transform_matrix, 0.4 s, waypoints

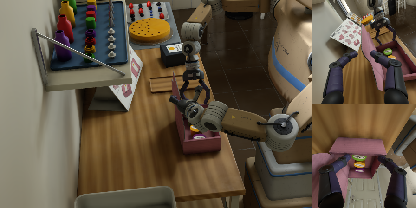R 417 -114 86, -1 41 -91, -100 -3 0, 69, tips 0 -43 146, 0 43 146. L 504 106 265, 16 -94 -31, -91 -1 -42, 31, tips 0 24 146, 0 -24 146. Base. Camera 660 1454 1237, -4 -81 -59, -99 9 -6
right matrix: 0.026 -1.000 -0.012 0.417 -0.910 -0.029 0.414 -0.114 -0.414 0.000 -0.910 0.086; gripper: 0.069; thumb: 0.000 -0.043 0.146; index: 0.000 0.043 0.146
left matrix: -0.386 -0.908 0.160 0.504 -0.352 -0.015 -0.936 0.106 0.853 -0.418 -0.314 0.265; gripper: 0.031; thumb: 0.000 0.024 0.146; index: 0.000 -0.024 0.146
base: 0.000 0.000 0.000

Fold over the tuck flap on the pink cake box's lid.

right matrix: 0.025 -1.000 -0.010 0.416 -0.912 -0.027 0.409 -0.115 -0.409 -0.001 -0.913 0.079; gripper: 0.068; index: 0.000 0.042 0.148
left matrix: -0.384 -0.908 0.166 0.506 -0.356 -0.020 -0.934 0.095 0.852 -0.418 -0.315 0.262
